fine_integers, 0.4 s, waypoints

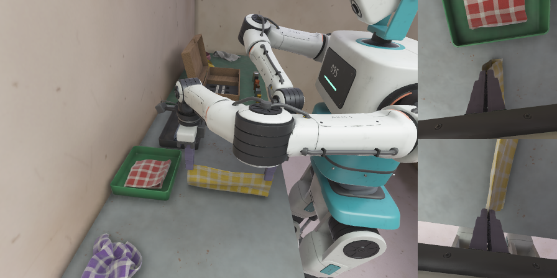R 262 74 109, 0 0 -100, 1 -100 0, 3. L 513 64 110, 0 0 -100, 0 -100 0, 3. Base. Camera 408 623 624, 7 -81 -58, -99 -12 4
26241,7361,10935,-31409,-93,25,264,51299,6368,10967,31381,65,0,261,0,0,0

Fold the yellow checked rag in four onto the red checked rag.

26253,7670,10759,-31392,-88,10,0,51309,6778,10767,31388,63,-10,0,-17,-3,6
